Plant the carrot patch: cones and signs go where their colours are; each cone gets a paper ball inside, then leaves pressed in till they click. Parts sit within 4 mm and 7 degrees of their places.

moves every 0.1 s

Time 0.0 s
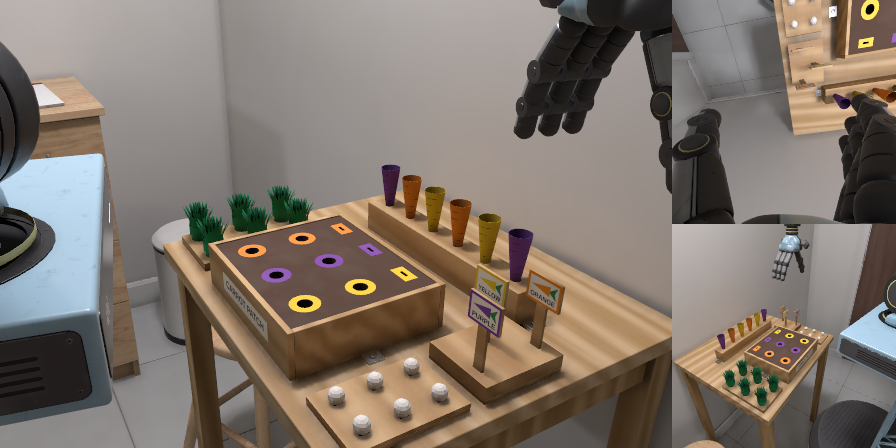C524 R565543392500600500469500595152t500408676i530590678m500590678r470590678e473413356

hold
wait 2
Re502498500
hold
R500501500e504494500
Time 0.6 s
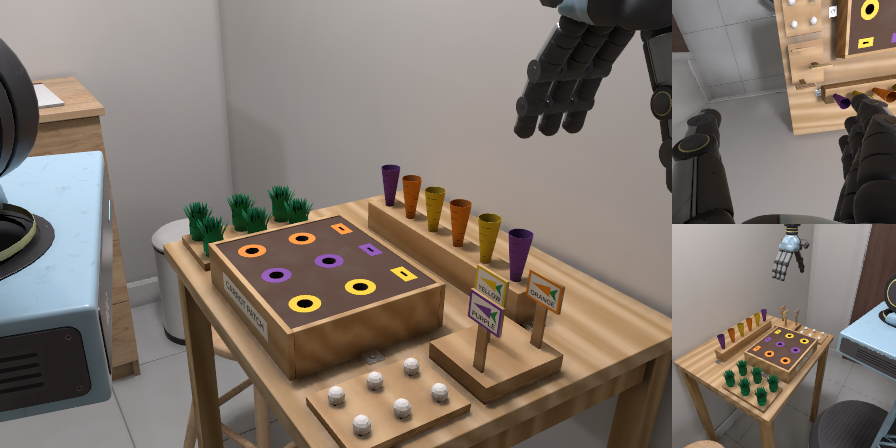C524 R565543392500600500469500595152t500408676i530590678m500590678r470590678e474413356

Re505493500
Re506491500
Re506492500
Re507491500
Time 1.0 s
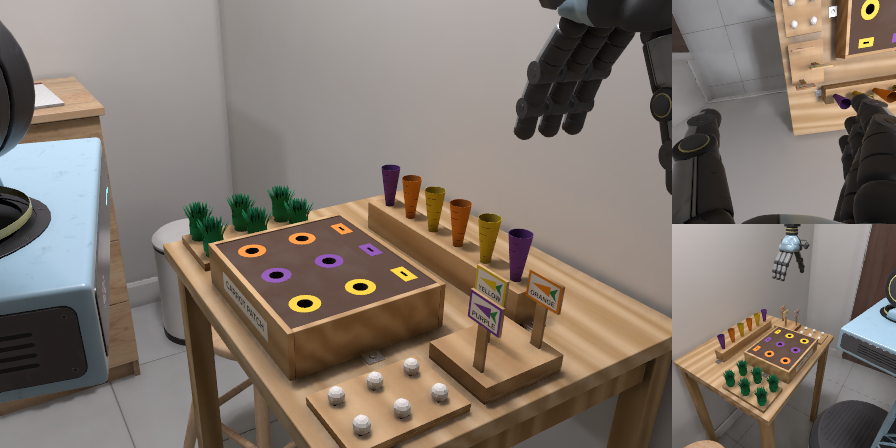C524 R565543392500600500469500595152t500408676i530590678m500590678r470590678e476410356

Re508490500
Re508488500
Re509488500
Re510487500
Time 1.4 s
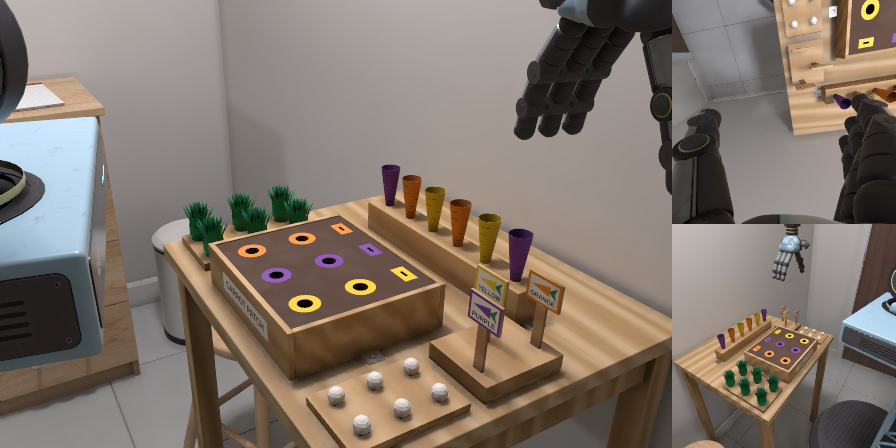C524 R565543392500600500469500595152t500408676i530590678m500590678r470590678e480405356

Re511487500
R500500500e512486501
Re513486501
Re513485501
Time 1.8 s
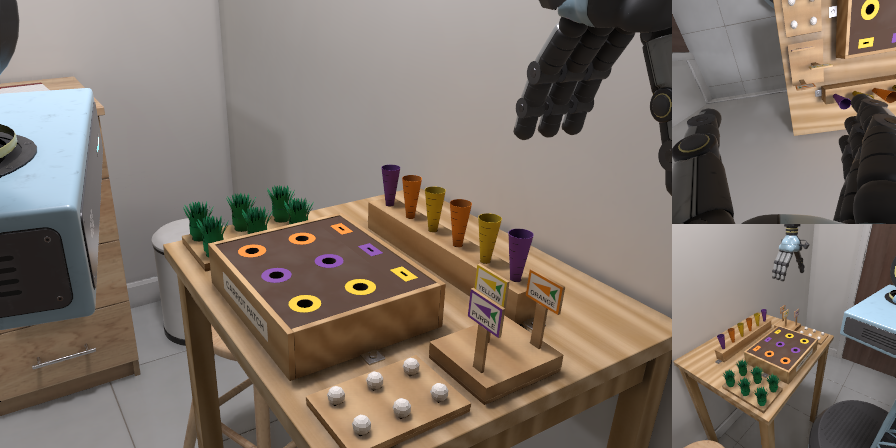C524 R565543393500600500469500595152t500408676i530590678m500590678r470590678e484400357

Re513485501
Re514485501
Re514485501
Re514486502
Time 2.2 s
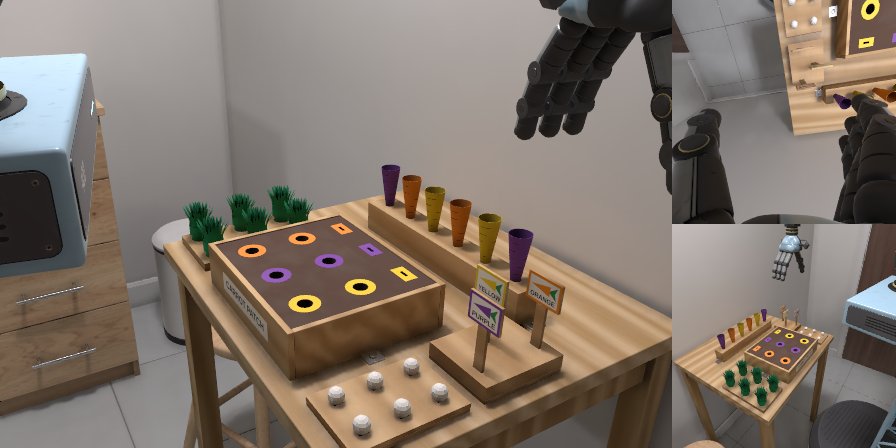C524 R565543392500600500469500595152t500408676i530590678m500590678r470590678e490394357

Re514487502
R499500500e513487502
Re513487502
Re513487503
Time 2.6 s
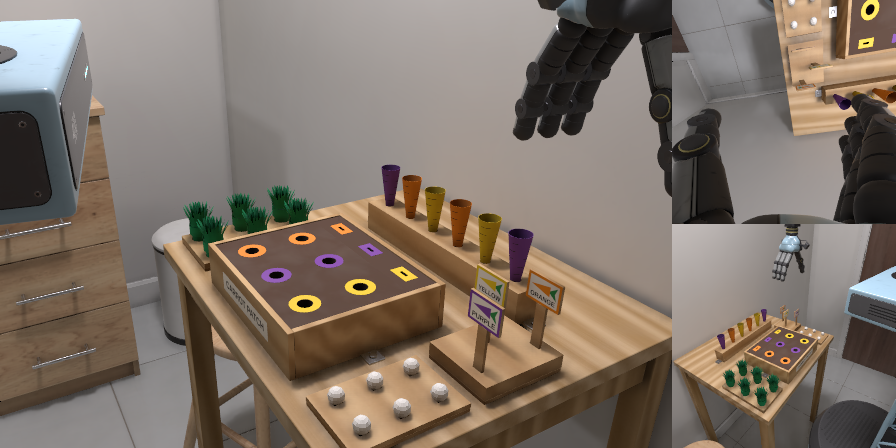C524 R565543392500600500469500595152t500408676i530590678m500590678r470590678e495389358

R500500500e514488503
Re514488503
Re514488504
Re514488504
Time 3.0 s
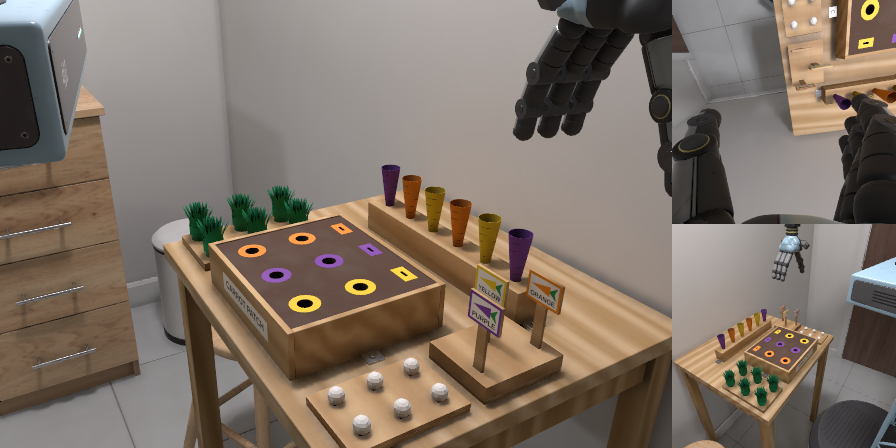C524 R565543392500600500469500595152t500408676i530590678m500590678r470590678e501384359

Re514488504
Re514489504
Re513489505
Re513490505
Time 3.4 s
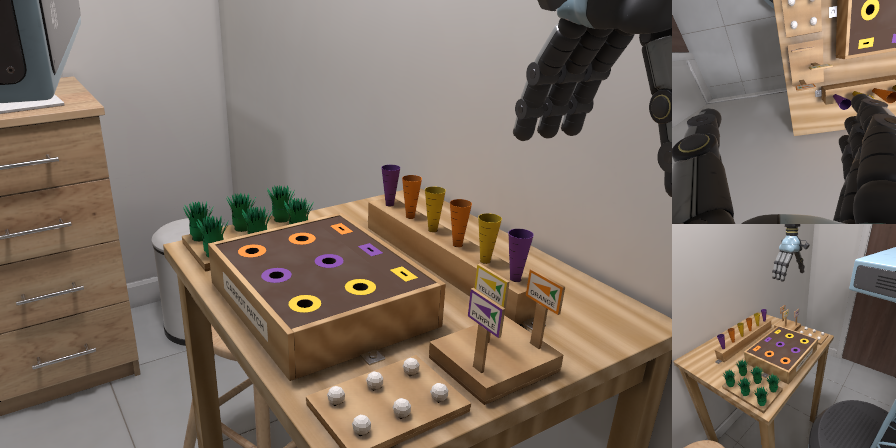C524 R565543392500600500469500595152t500408676i530590678m500590678r470590678e507380361

Re513490505
Re513490505
Re513490505
Re513491506
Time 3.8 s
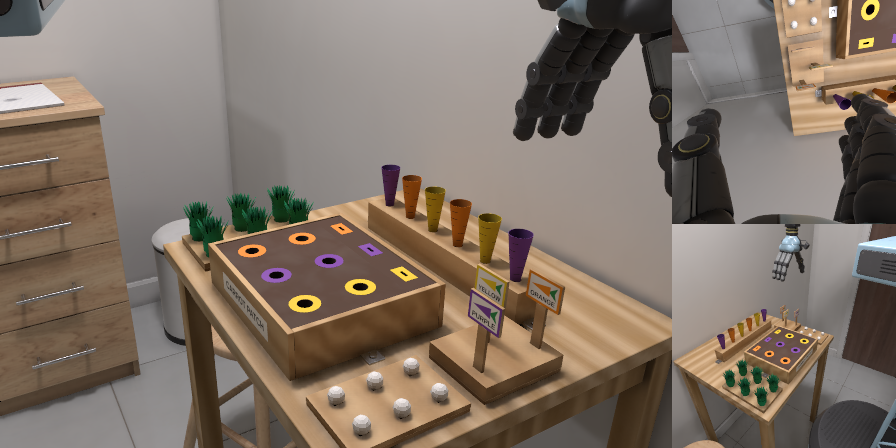C524 R565543392500600500469500595152t500408676i530590678m500590678r470590678e512376363

R499499500e512491506
Re512491506
Re511492506
Re509494505
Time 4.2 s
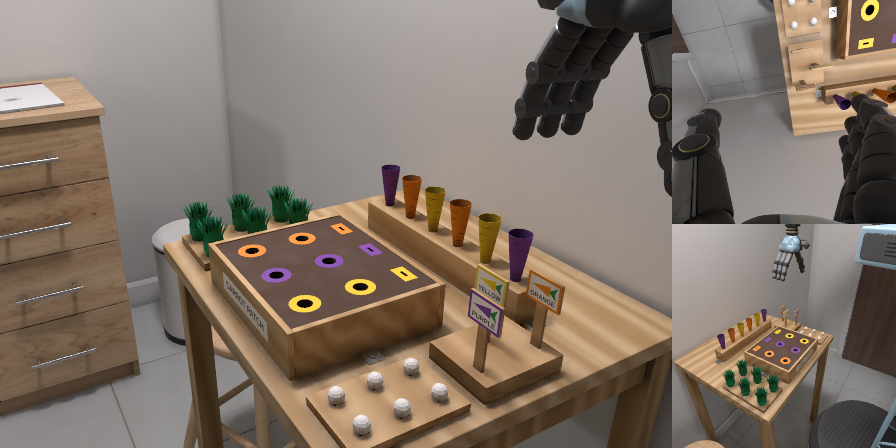C524 R565543392500600500469500595152t500408676i530590678m500590678r470590678e517372365

Re507495504
Re506496503
Re505496503
Re504497503
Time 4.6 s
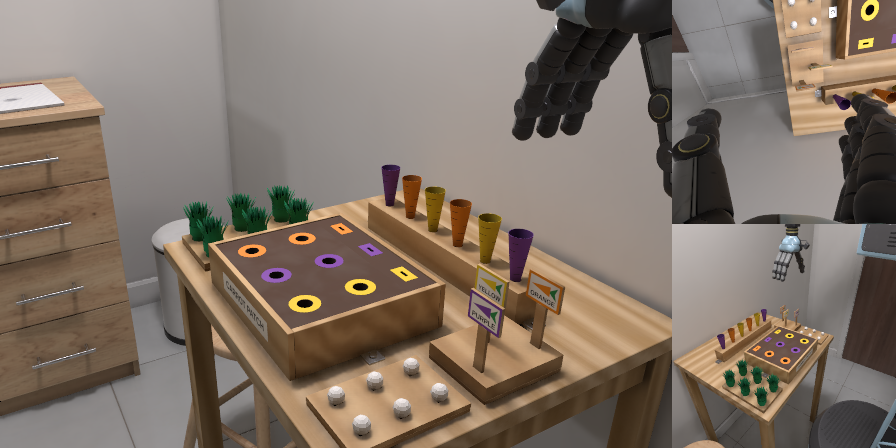C524 R565543393500600500469500595152t500408676i530590678m500590678r470590678e520371367

Re503497503
hold
Re502498501
hold
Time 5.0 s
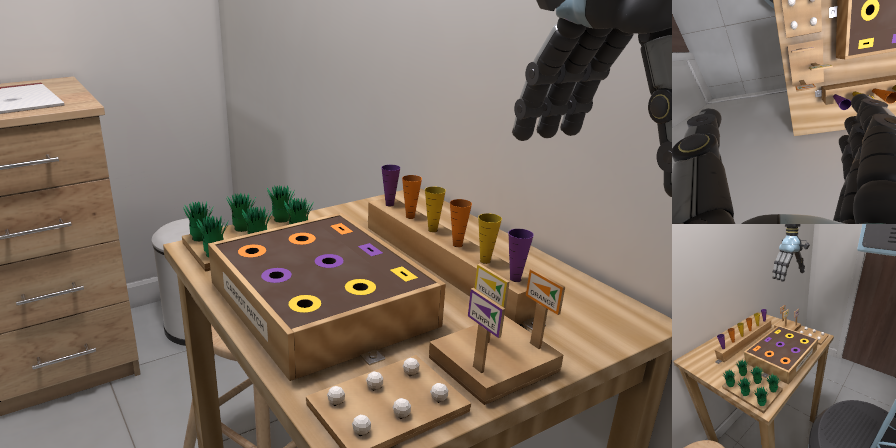C524 R565543392500600500469500595152t500408676i530590678m500590678r470590678e521370368

R500499500
hold
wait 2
Ri500507497r500507497
Ri500517491r500517491
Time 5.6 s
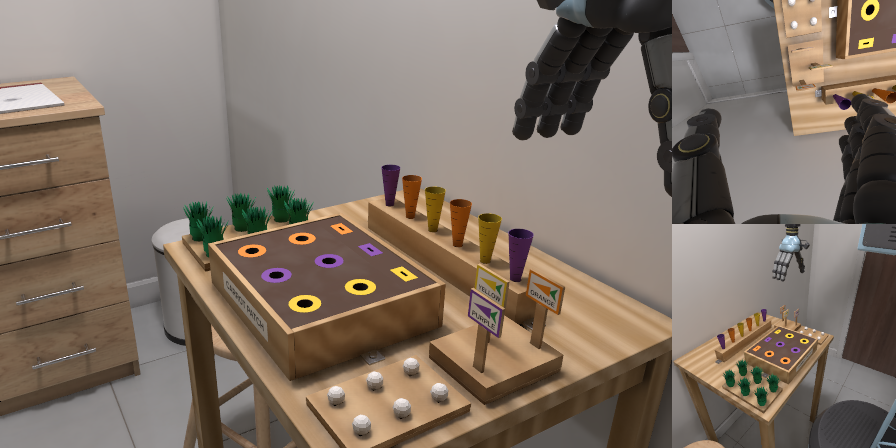C524 R565543392500600500469500595152t500408676i530591678m500590678r470591678e521370368

Ri500523487r500523487
Ri500523486r500523486
Ri500516489r500516489
Ri500512491r500512491
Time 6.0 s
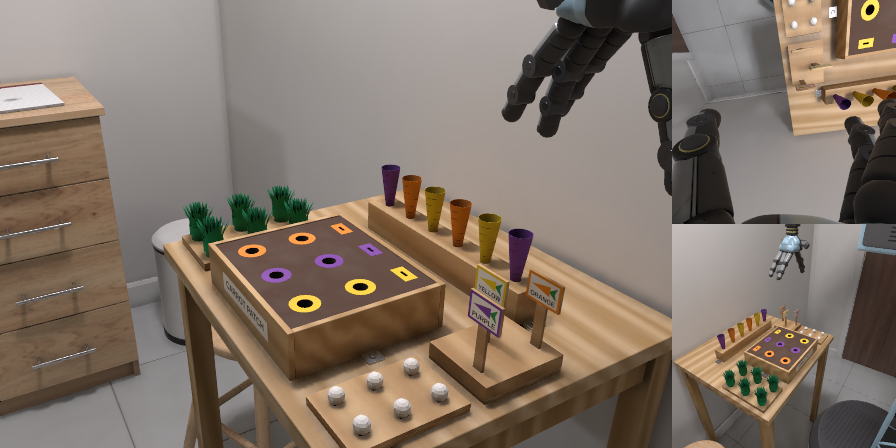C524 R565543392500600500469500595152t500407676i530616663m500590678r470616663e521370368

Ri500508493r500508493
hold
R500499501t500502500m500498500
R499498505t500506500m500495500
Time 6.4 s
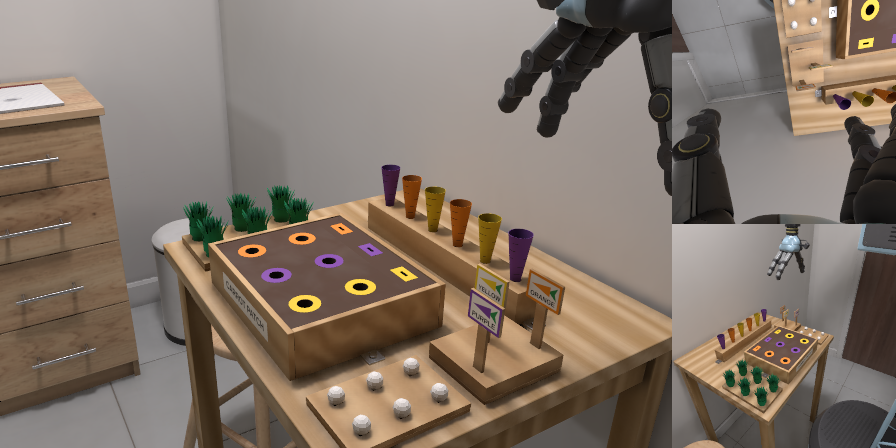C524 R565543392500600500469500595152t500408676i530624657m500590678r470624657e521370368

R499499511500498500500t500509500m500492500
R499504518500495500500t500510500m500490500
R499510523500491500500t500510499m500489499
R498515525500488500500t500509499m500489499
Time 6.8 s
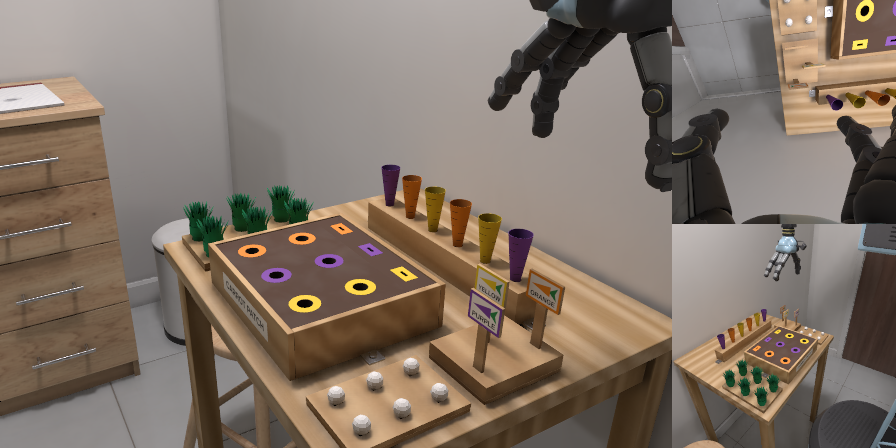C524 R564544399500600500463500593136t500419676i530624657m500578679r470624657e522372371

R498516524500487500500t500507500m500490500
R498516522500487500500t500506500m500490500
R499515521500487500500t500506500m500489500
R499515520500487500500t500507500m500488500
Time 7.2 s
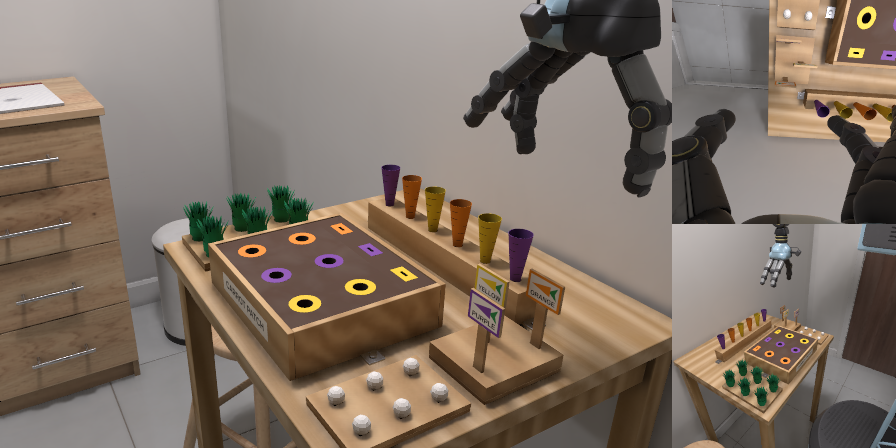C524 R564551408500600500447500585116t500427676i530624657m500565678r470624657e526378377

R499514519500487499500t500508500m500488500
R498514518500487499500t500508500m500488500
R498514518501487500500t500509500m500488500
R499514518501487500500t500509500m500488500
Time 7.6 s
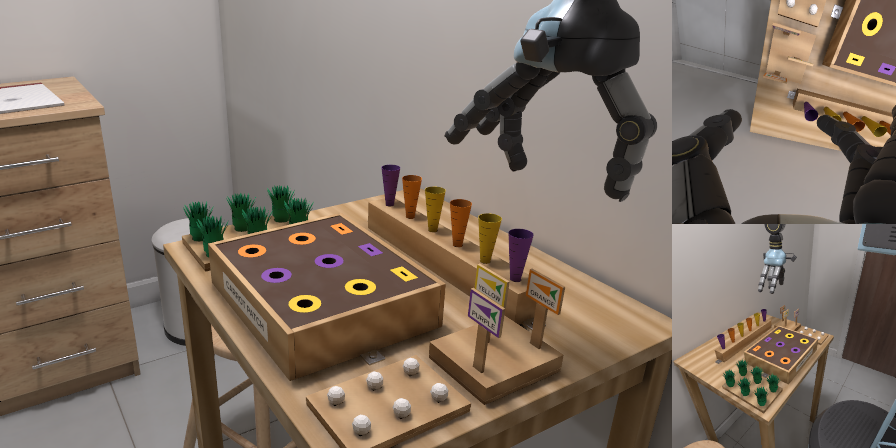C524 R563556416500600500432500573093t500435676i530624657m500551678r470624657e528383382

R499514517500487500500t500509500m500488500
R499514517500487500500t500509500m500488500
R498515518500487500500t500510500m500488500
R499516518500487500500t500509500m500490500
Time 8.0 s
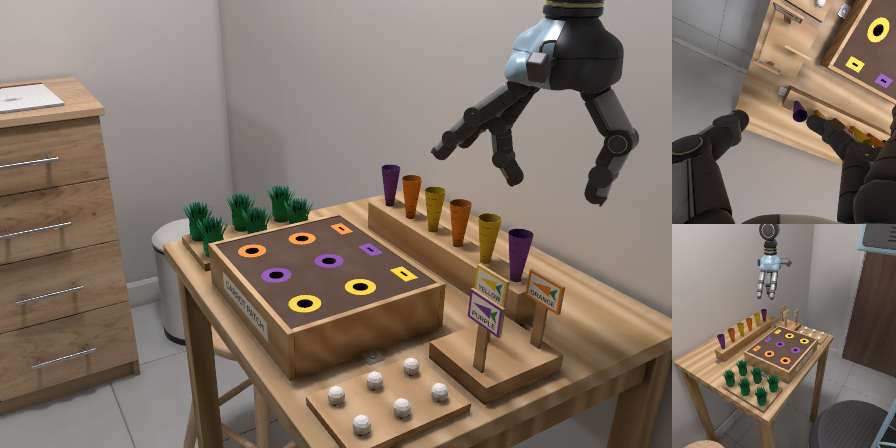C524 R563562423500600500420500560070t500444676i530624657m500538678r470624657e531389386

R499516519500487500500t500510500m500495500
R498517520501487500500t500510500m500496500
R498518520501487499500t500511500
R499517519500489499500t500512499
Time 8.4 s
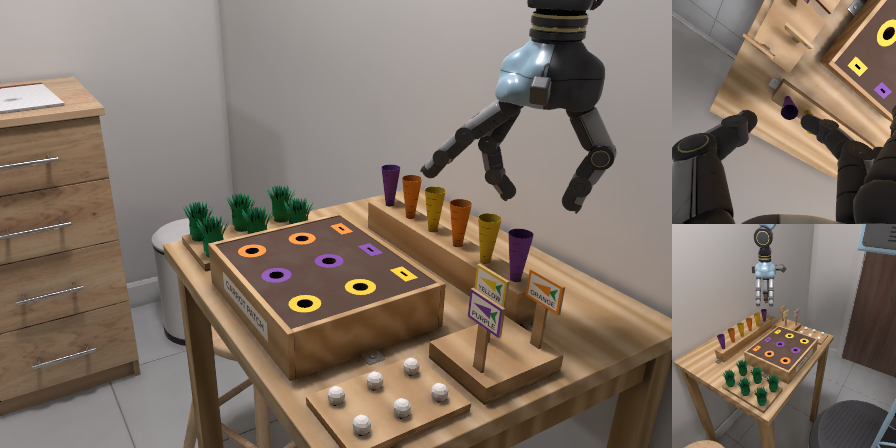C524 R562569431500600500410500544053t500455676i530624657m500531678r470624657e534397390

R498515517500491500500t500508500
R499512514500493500500t500503499i500499501m500495499r500499501
R499509508t500501500i500501500m500501500r500501500
R500504505500498500500t500504500m500501500
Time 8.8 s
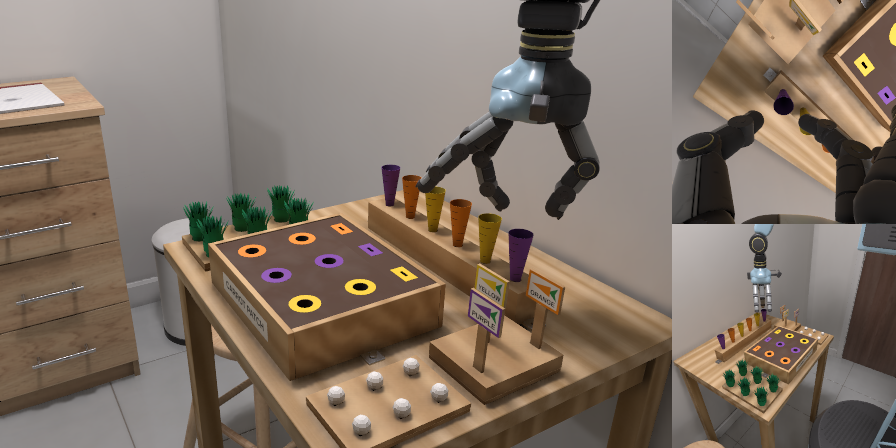C524 R562575436500600500406500534043t500462676i530625657m500528678r470625657e535402395

R500501502t500502500i500500501m500499500r500500501
Rt500505499i500496503m500493498r500496503
Rt500502500i500499501m500501500r500499501
Rt500502500i500501499r500501499
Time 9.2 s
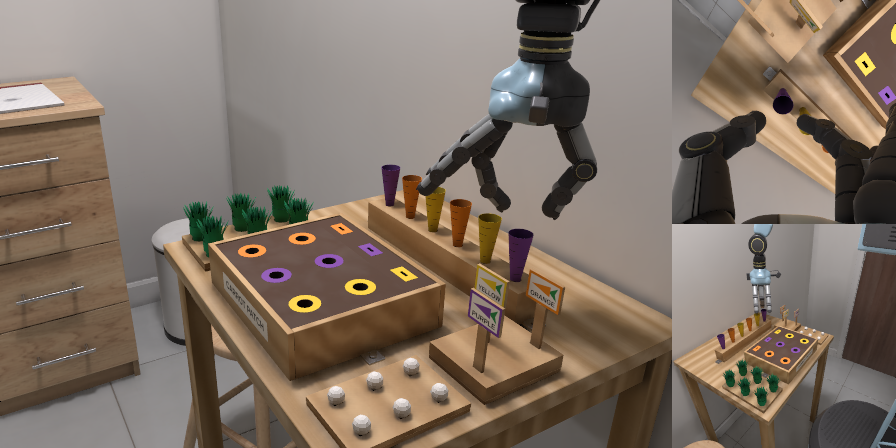C524 R562575437500600499406500534037t500466675i530623658m500526677r470623658e535403395

R500504498
R499512496
R499520495t500501500i500502498r500502498
R499524496t500500501i500502498r500502498
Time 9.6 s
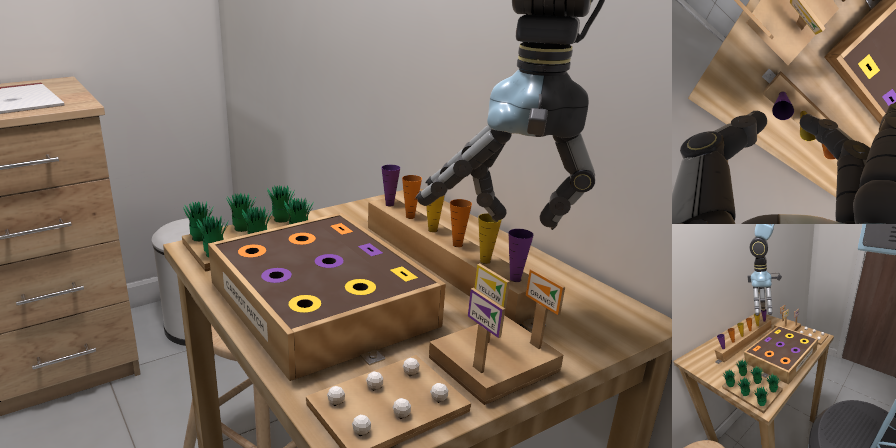C524 R562579436500600500406500534041t500466676i530622659m500531678r470622659e536406395

R500522497501500499500t500501500m500499500
R499516498t500503499i500499500m500495499r500499500
R500509500t500502500i500502498m500499501r500502498
R500506500m500499500
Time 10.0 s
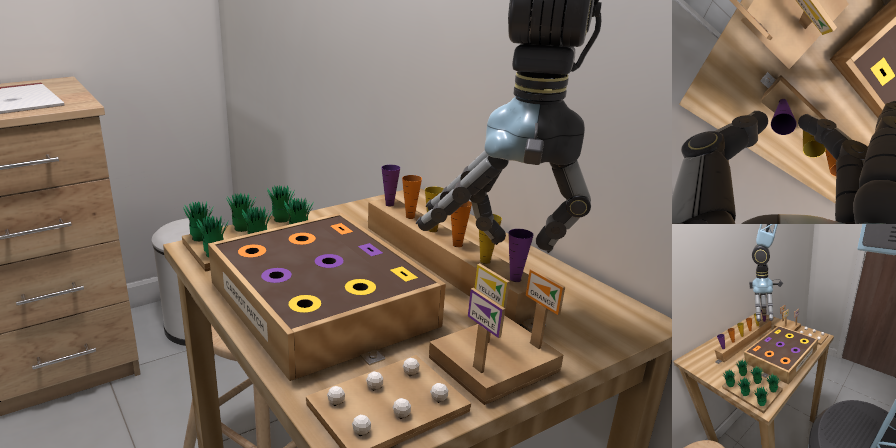C524 R562586435500600500406500534037t500468675i530619662m500528677r470619662e537411398

R500505500t500504499i500503497m500496499r500503497
R500504499t500501500i500505496m500498500r500505496
Rt500504500m500496500
Rt500504501m500497501
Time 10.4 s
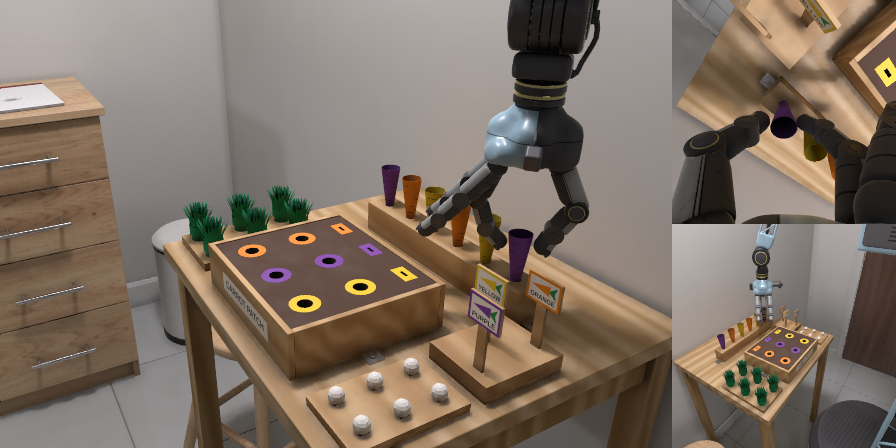C524 R562588435500600500406500534033t500470675i530621660m500526678r470621660e538413398

Rm500496500
Rt500505500m500496500
Rt500505500m500495500
Rt500502500m500499500
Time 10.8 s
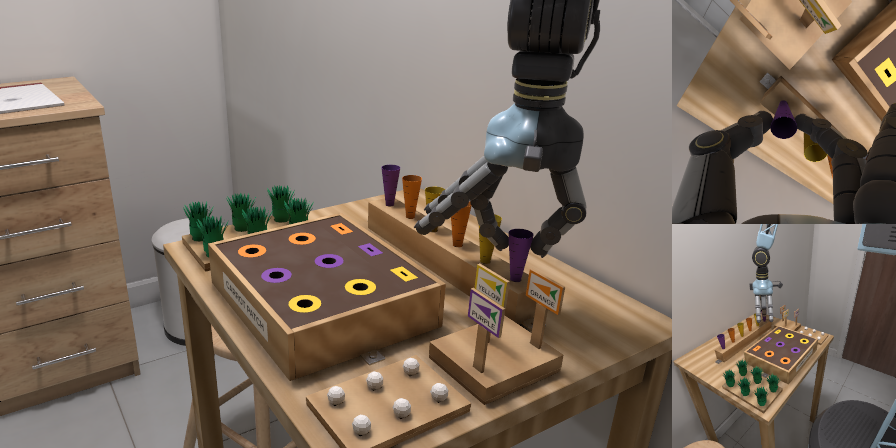C524 R562588435500600500406500534025t500474676i530623659m500523678r470623659e538412398

Rt500503499i500501499m500496499r500501499
R500497500i500497502m500494498r500497502
R500488500t500505499i500495504m500492498r500495504
R499476500i500495504r500495504
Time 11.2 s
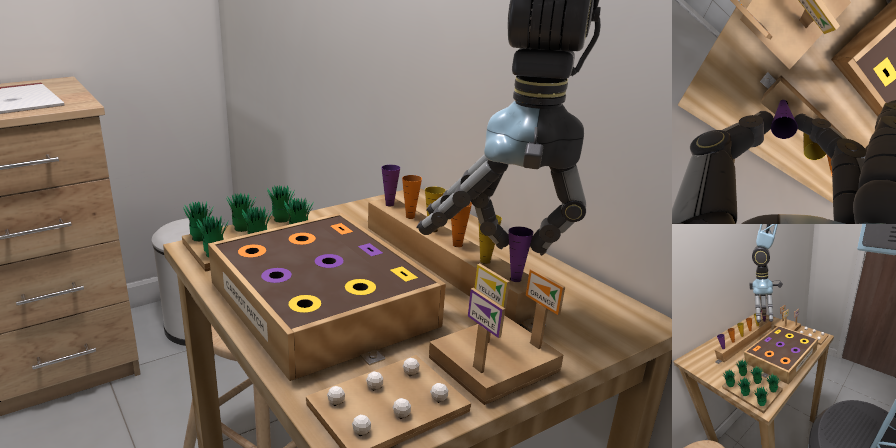C524 R562586435500600500406500534024t500475676i530617663m500522678r470617663e537411398

R494463501500498500500i500498502r500498502
R485458502500495500500
R469465504500490500500i500501499m500494498r500501499
R455477505499485501500
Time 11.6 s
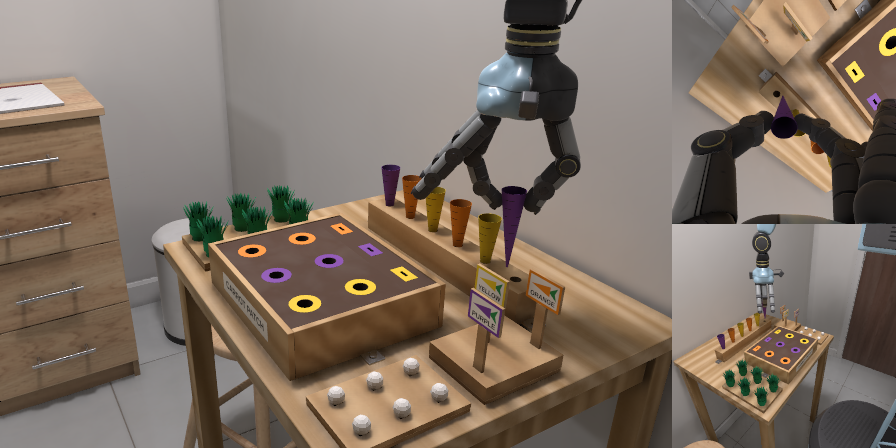C524 R556572435501600501404501527023t500475676i530614666m500522678r470614666e532397396

R450488505499481501500i500499501r500499501
R453493505499480501500i500497502r500497502
R456496504500480500500
R458497504500481500500i500499501r500499501
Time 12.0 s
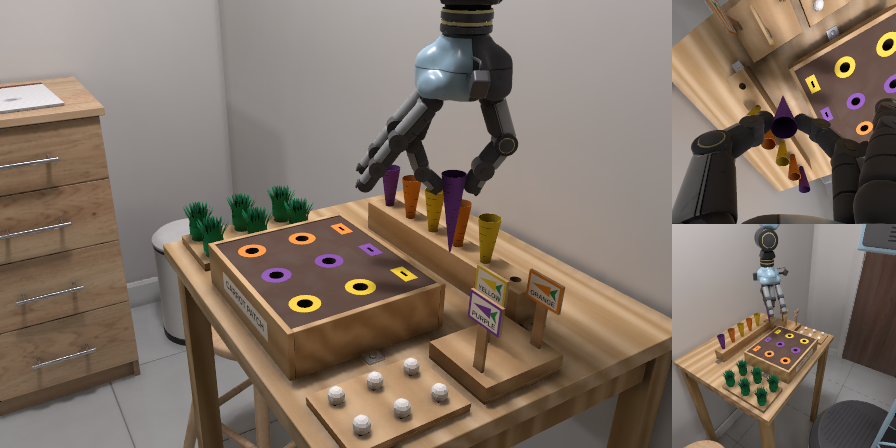C524 R537568437501600500400501501023t500476676i530612667m500522678r470612667e524389406

R457499504500481501500i500498501r500498501
R458501504499481501500
R461502503499482501500i500500499r500500499
R463502504500484500500i500498501r500498501
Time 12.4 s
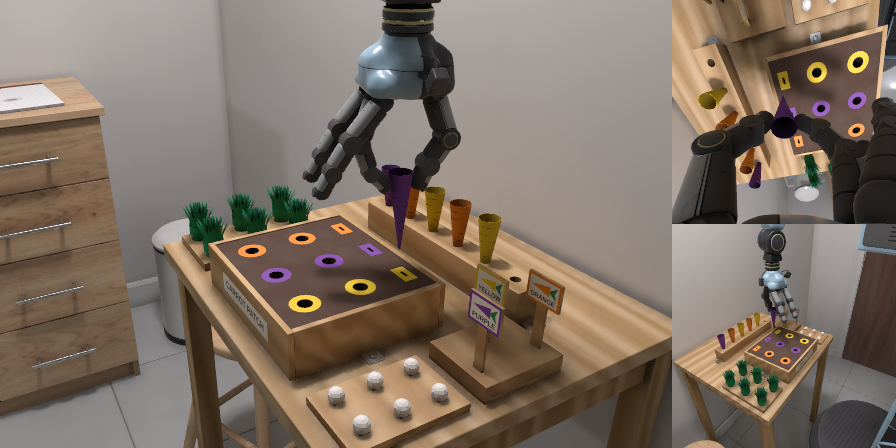C524 R520568439500600500403500474023t500476676i530610668m500522678r470610668e514386419

R466502503500486500500i500496502r500496502
R468502503500488500500
R470503502500489500500
R472504503500490500500e461504540
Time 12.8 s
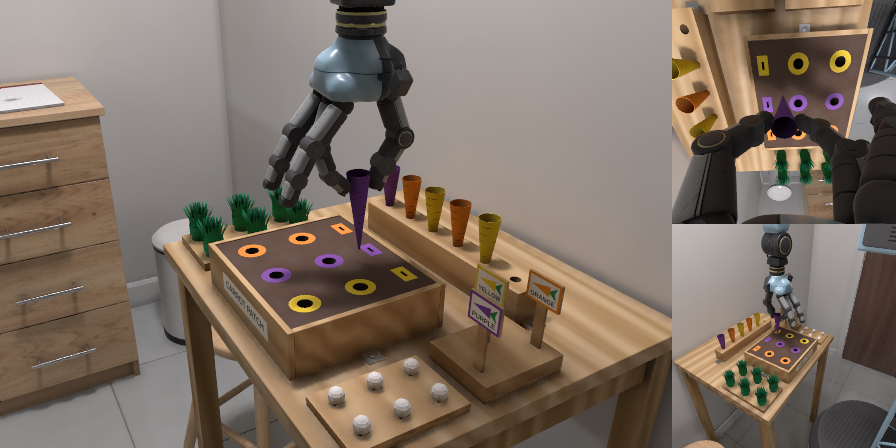C524 R507569440500600501409500458023t500476676i530606670m500522678r470606670e498385437

R474505502499492500500e467506533
R481505502499494500500e474507525
R490504500e484505515
Re495502505
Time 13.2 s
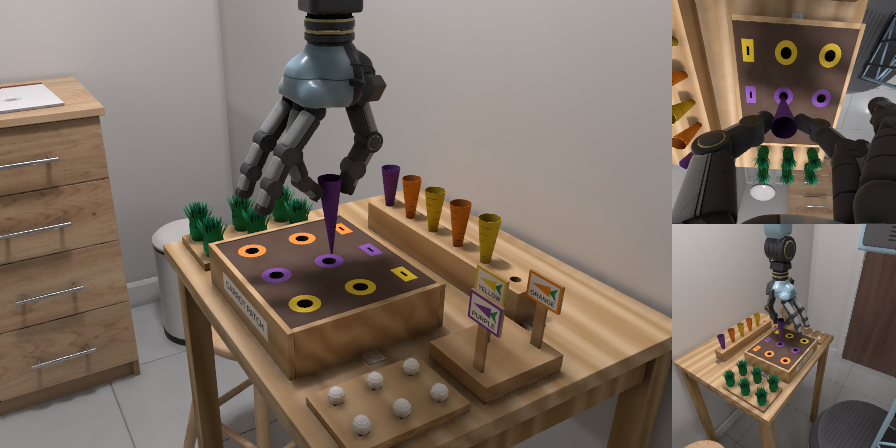C524 R499571441500600500414500449023t500476676i530606670m500522678r470606670e486387448

R500500499e501500500
Re501500499
Re501500499
Re501500499
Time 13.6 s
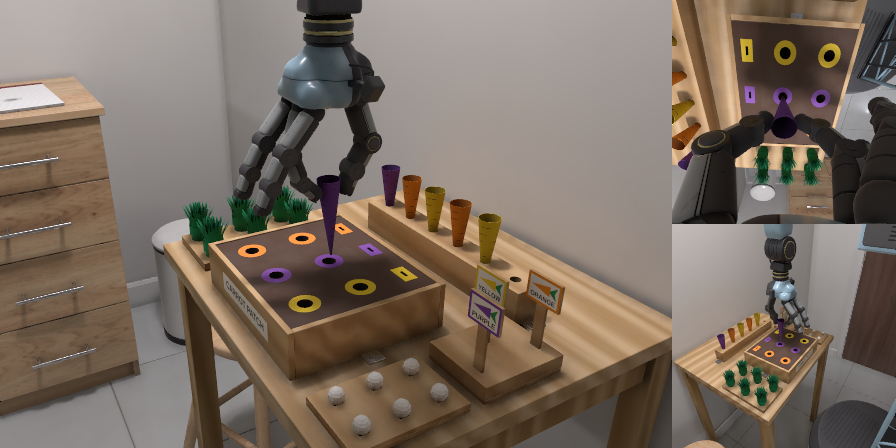C524 R499571441500600500414500450023t500476676i530606670m500522678r470606670e487388448

R500500500
R499509501
R498520503
R498531503
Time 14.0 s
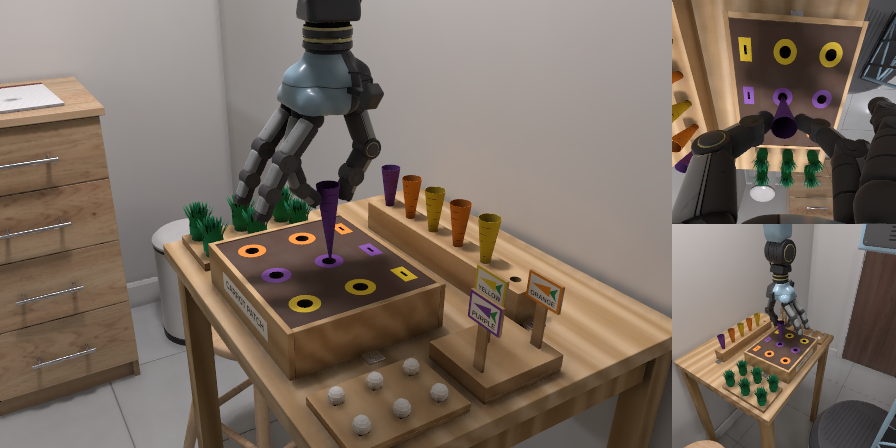C524 R498575441500600500414500450023t500476676i530606670m500522678r470606670e486391451

R499536502
R500531500
R500520499501500499500t500503499i500499501r500499501
R500510500t500502499m500497499
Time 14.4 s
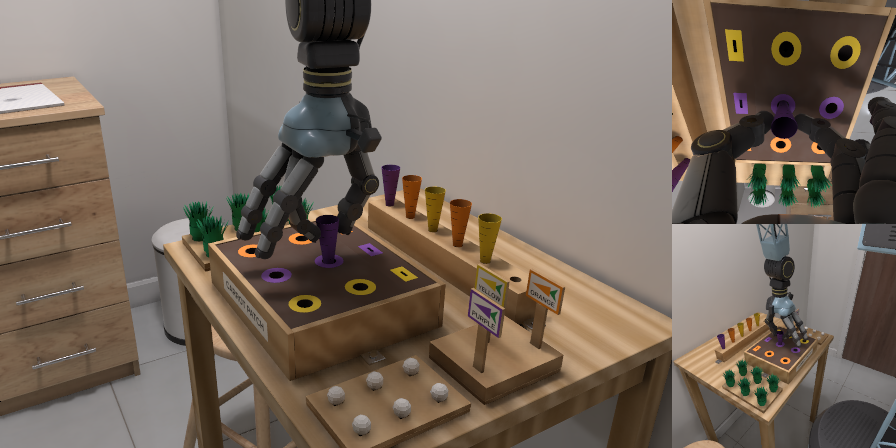C524 R498587442500600500414500450023t500476676i530606670m500522678r470606670e483405460

R499505500t500499500i500501500m500501500r500501500
Ri500500499r500500499
Rt500499500m500501500
Rt500499500m500501500
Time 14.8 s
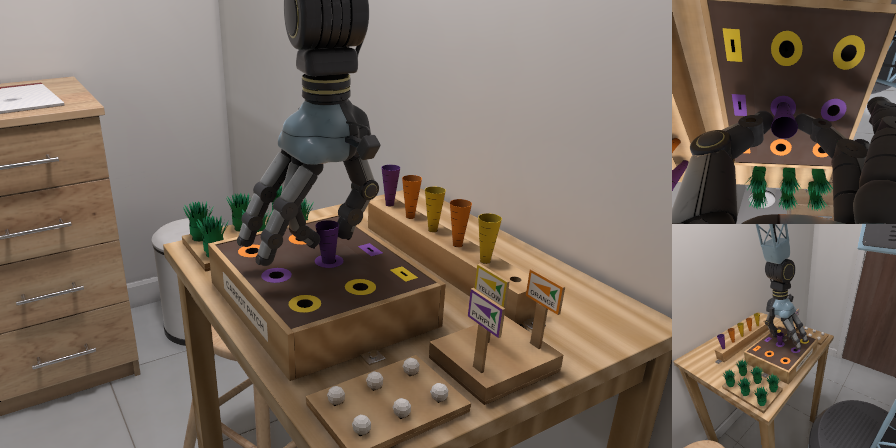C524 R498588442500600500414500450026t500474676i530605670m500524679r470605670e481406461

Rt500498500i500501500m500502500r500501500
Rt500495500i500504498m500505500r500504498
Ri500509495m500504500r500509495
Rt500500499i500512491m500500499r500512491
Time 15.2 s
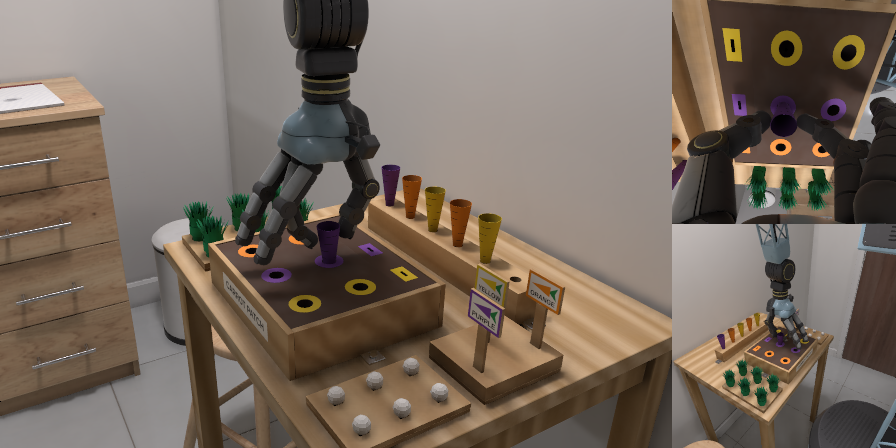C524 R498588442500600500414500450033t500471676i530609668m500527679r470609668e481406461

R500495500t500498499i500513491m500501499r500513491
R500490500t500497500i500510492m500503500r500510492
R502482500t500496500i500507495r500507495
R504477500
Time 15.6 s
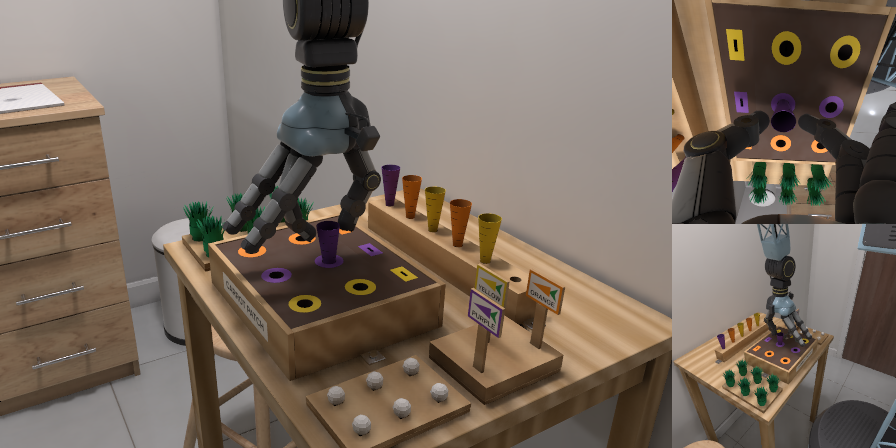C524 R498584442500600500414500450037t500469676i530621660m500529678r470621660e481402459

R511479501i500504496m500501500r500504496e517475477
R519484501e528480471
R524488502e538483464
R525489502500500501500i500504496r500504496e545486457
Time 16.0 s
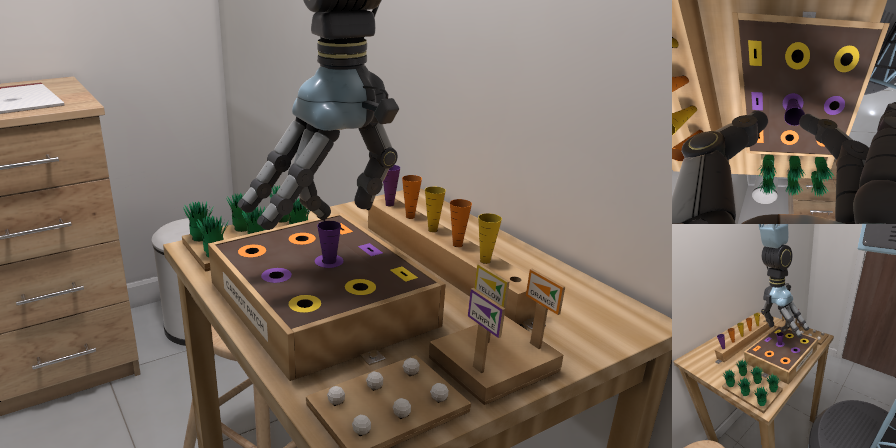C524 R505577443501600500414501450040t500467676i530622660m500530678r470622660e491394449

R525493502e547491454
R525496502e547497453
R526498503
R526497502e536502459
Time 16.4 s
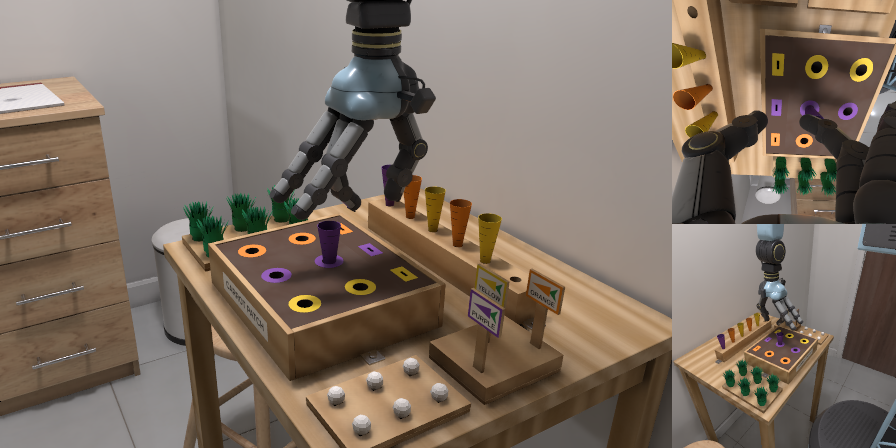C524 R515575444500600500414500449040t500467676i530622660m500530678r470622660e509391431

R533499503e534506460
R541500504e532509462
R548502504e534514459
R552504504
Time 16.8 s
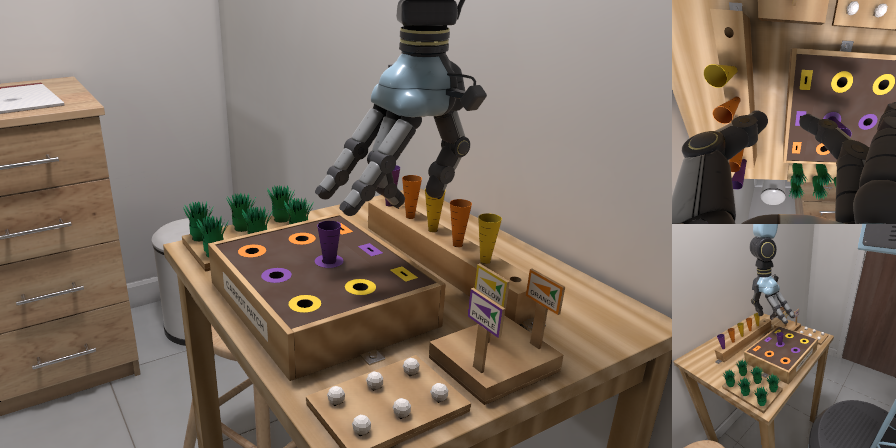C524 R530575445500600500414500449040t500467676i530622660m500530678r470622660e523395415

R552504505
R549505505
R540505504
R529504503
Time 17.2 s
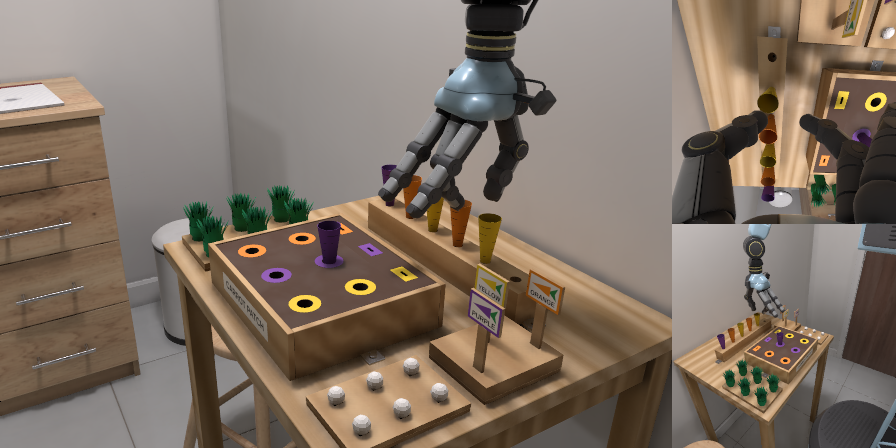C524 R550576447499600500414499449040t500467676i530622660m500530678r470622660e534404400

R517502502
hold
hold
hold
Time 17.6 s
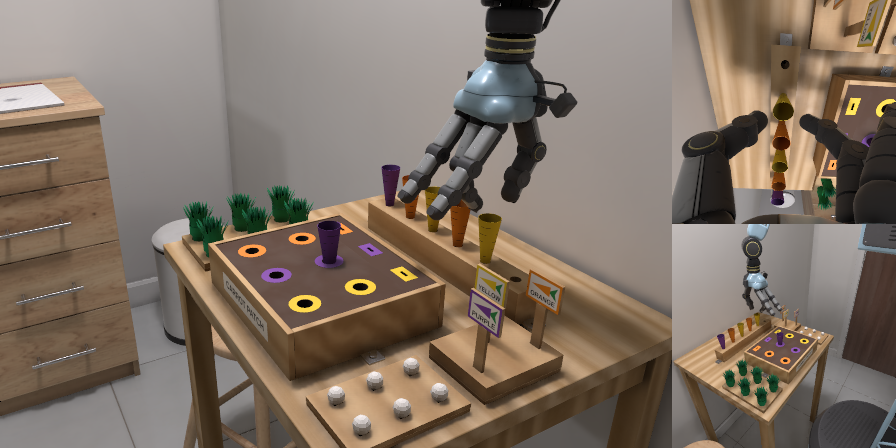C524 R554577447500600500414500449040t500467676i530622660m500530678r470622660e536406397

hold
R500510500
R499520500t500501500
R499524500
